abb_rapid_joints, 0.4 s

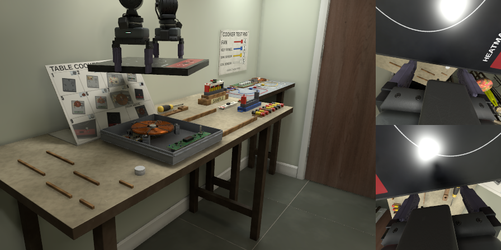R joints 77 33 -98 76 -74 -8 38, 535 -237 1074, -1 -2 -100, 100 8 -1, 94. L joints 82 13 -109 75 -70 -3 67, 511 80 1073, -1 3 -100, -100 -8 0, 94. Torso joints 679. Base. Camera 5 917 1195, 34 -89 -30, -93 -36 2
T_ROB_R: MoveAbsJ [76.8,33.2,-98.0,76.0,-73.7,-7.6,38.0], vmax, fine, tool0;
T_ROB_R: g_MoveTo 94.0;
T_ROB_L: MoveAbsJ [82.1,13.1,-108.7,75.0,-70.0,-2.8,67.5], vmax, fine, tool0;
T_ROB_L: g_MoveTo 93.8;
Set_torso [678.6];
Set_base [0.0,0.0,0.0];

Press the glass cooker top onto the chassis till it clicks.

T_ROB_R: MoveAbsJ [76.7,32.9,-97.2,76.6,-73.0,-7.2,39.0], vmax, fine, tool0;
T_ROB_L: MoveAbsJ [82.3,12.8,-107.9,75.2,-69.1,-2.5,67.7], vmax, fine, tool0;
T_ROB_L: g_MoveTo 94.0;
Set_base [-2.2,-4.8,-0.9];
